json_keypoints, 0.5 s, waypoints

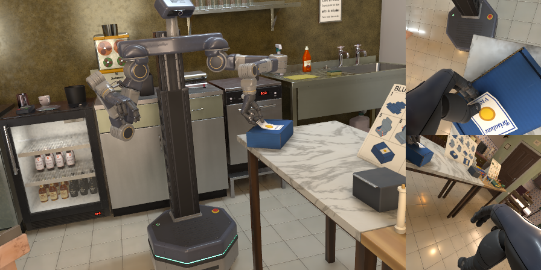R 330 -298 993, 21 15 -97, 79 56 26, 71, tips 16 4 124, 23 89 125, 6 90 125, -10 40 66, -21 39 60. L 411 273 917, 44 46 -77, 53 55 64, 0, tips 15 -40 124, 23 -52 125, 7 -53 125, -10 -43 56, -22 -42 51. Base. Camera 1856 -443 1335, -92 28 -28, 31 95 -8
{"right": {"points": [304.7, -315.7, 1108.9, 294.6, -322.8, 981.3, 365.9, -272.2, 1005.0], "thumb": [15.5, 3.9, 124.1], "index": [23.2, 89.1, 124.9], "middle": [6.2, 89.7, 125.4], "ring": [-9.7, 40.2, 65.6], "little": [-21.4, 39.1, 59.6]}, "left": {"points": [358.1, 217.5, 1008.7, 416.4, 278.8, 922.9, 405.7, 267.7, 910.1], "thumb": [14.6, -40.3, 123.9], "index": [23.4, -51.8, 125.0], "middle": [6.7, -52.7, 124.7], "ring": [-9.9, -42.8, 55.5], "little": [-22.0, -42.0, 50.7]}, "base": [0.0, 0.0, 0.000]}

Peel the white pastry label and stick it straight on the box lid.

{"right": {"points": [305.0, -315.6, 1108.9, 295.0, -322.4, 981.3, 366.0, -272.2, 1004.9], "thumb": [15.5, 4.0, 124.2], "index": [23.2, 89.5, 124.9], "middle": [6.3, 89.6, 125.3], "ring": [-9.7, 40.1, 65.0], "little": [-21.2, 39.1, 59.7]}, "left": {"points": [380.7, 243.0, 1024.6, 420.9, 284.9, 918.9, 404.7, 268.1, 909.1], "thumb": [14.5, -35.8, 123.9], "index": [23.4, -57.0, 124.8], "middle": [6.8, -57.6, 124.8], "ring": [-10.0, -43.0, 55.2], "little": [-21.6, -42.0, 50.7]}, "base": [0.1, -0.1, 0.000]}
